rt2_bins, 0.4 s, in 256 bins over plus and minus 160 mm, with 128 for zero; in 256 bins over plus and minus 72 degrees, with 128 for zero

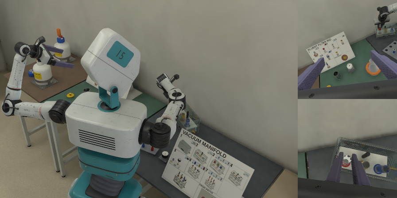R 709 -182 133, 37 -35 -86, -69 -72 0, 23. L 410 414 506, 74 -43 -51, -59 -78 -20, 128. Base. Camera -985 -523 1416, 77 25 -59, 32 -95 2

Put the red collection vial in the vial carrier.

0 128 128 120 128 128 128 221 128 128 128 128 128 128 0 128 128 128
